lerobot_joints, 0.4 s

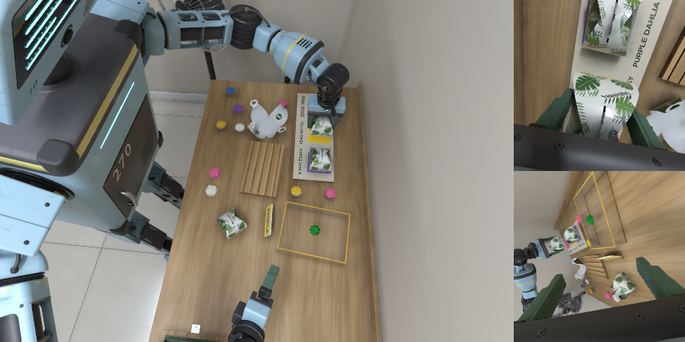R joints 62 64 -61 99 -59 52 -157, 472 -241 988, 18 80 -57, -12 -56 -82, 100. L joints 83 39 -80 69 -103 82 124, 562 317 901, 0 0 -100, -100 -7 0, 70. Torso joints 500. Base. Camera 483 -328 1735, -11 46 -88, 98 18 -3
{"right_j1.pos": 61.9, "right_j2.pos": 64.2, "right_j3.pos": -61.2, "right_j4.pos": 98.7, "right_j5.pos": -58.6, "right_j6.pos": 51.9, "right_j7.pos": -156.7, "right_grip.pos": 91, "left_j1.pos": 82.7, "left_j2.pos": 39.4, "left_j3.pos": -80.2, "left_j4.pos": 69.1, "left_j5.pos": -102.7, "left_j6.pos": 82.2, "left_j7.pos": 123.5, "left_grip.pos": 64, "t1.pos": 499.8, "forward.pos": 0.0, "left.pos": 0.0, "turn_left.pos": 0.0}

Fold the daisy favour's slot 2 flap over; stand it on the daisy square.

{"right_j1.pos": 61.9, "right_j2.pos": 64.2, "right_j3.pos": -61.2, "right_j4.pos": 98.7, "right_j5.pos": -58.6, "right_j6.pos": 51.9, "right_j7.pos": -156.7, "right_grip.pos": 91, "left_j1.pos": 79.9, "left_j2.pos": 38.2, "left_j3.pos": -80.6, "left_j4.pos": 64.7, "left_j5.pos": -103.5, "left_j6.pos": 78.5, "left_j7.pos": 120.7, "left_grip.pos": 61, "t1.pos": 499.9, "forward.pos": 0.1, "left.pos": -0.1, "turn_left.pos": 0.0}
